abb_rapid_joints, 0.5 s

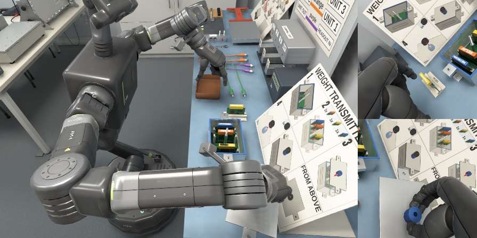R joints -36 117 50 76 131 -65 -42, 550 -409 140, 1 0 -100, 71 70 1, 19, tips 14 29 124, 24 64 125, 6 62 125, -11 43 56, -22 41 51. L joints 114 24 -71 117 76 -99 77, 431 7 174, 0 0 -100, -97 23 0, 61, tips 15 7 124, 15 -95 126, 6 -43 74, -10 -40 67, -21 -39 59. Torso joints 181. Base. Camera 429 -681 669, -13 69 -71, 99 13 -6
T_ROB_R: MoveAbsJ [-36.3,116.7,49.7,76.3,131.3,-65.4,-41.8], vmax, fine, tool0;
T_ROB_R: g_MoveTo 19.4;
T_ROB_R: Set_thumb [14.5,28.9,123.9];
T_ROB_R: Set_index [24.5,64.2,125.2];
T_ROB_R: Set_middle [6.4,62.4,124.7];
T_ROB_R: Set_ring [-10.6,43.0,56.2];
T_ROB_R: Set_little [-22.0,41.4,51.0];
T_ROB_L: MoveAbsJ [113.6,23.5,-71.2,116.7,75.6,-99.0,76.8], vmax, fine, tool0;
T_ROB_L: g_MoveTo 61.0;
T_ROB_L: Set_thumb [15.2,6.6,123.9];
T_ROB_L: Set_index [15.3,-95.4,125.7];
T_ROB_L: Set_middle [6.0,-43.4,74.2];
T_ROB_L: Set_ring [-9.7,-39.8,66.7];
T_ROB_L: Set_little [-21.2,-39.1,59.5];
Set_torso [180.9];
Set_base [0.0,0.0,0.0];

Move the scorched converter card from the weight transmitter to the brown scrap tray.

T_ROB_R: MoveAbsJ [-35.7,116.7,49.8,76.3,131.2,-65.8,-41.5], vmax, fine, tool0;
T_ROB_R: g_MoveTo 4.6;
T_ROB_R: Set_thumb [16.8,48.5,117.6];
T_ROB_R: Set_index [22.2,52.4,121.3];
T_ROB_R: Set_middle [6.3,55.2,121.6];
T_ROB_R: Set_ring [-10.8,43.3,56.1];
T_ROB_R: Set_little [-21.3,40.6,51.8];
T_ROB_L: MoveAbsJ [117.6,1.6,-81.5,94.6,71.5,-96.3,86.8], vmax, fine, tool0;
T_ROB_L: g_MoveTo 34.2;
T_ROB_L: Set_thumb [15.3,-14.8,125.8];
T_ROB_L: Set_index [16.3,-71.2,124.7];
T_ROB_L: Set_middle [6.0,-43.4,72.1];
T_ROB_L: Set_ring [-9.7,-40.8,64.5];
T_ROB_L: Set_little [-21.1,-39.3,58.4];
Set_torso [179.2];
Set_base [0.1,0.1,0.0];
